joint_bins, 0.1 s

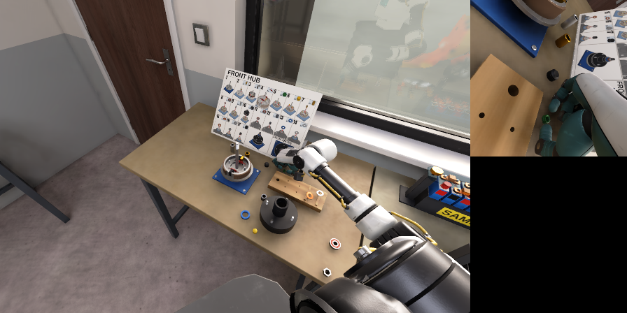R joints -1 46 95 50 -54 -26, 452 -467 0, 8 -19 -98, 91 41 0, 10, tips 17 29 107, 18 64 108, 6 43 74, -10 40 66, -22 39 60. Torso joints 400. Base. Head -27 46. Camera 67 -42 653, 61 -31 -73, -45 -89 0

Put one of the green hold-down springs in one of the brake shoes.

128 128 128 128 128 128 6 128 128 128 128 128 128 128 128 128 128 128 128 128 128 128 128 128 128 128 128 128
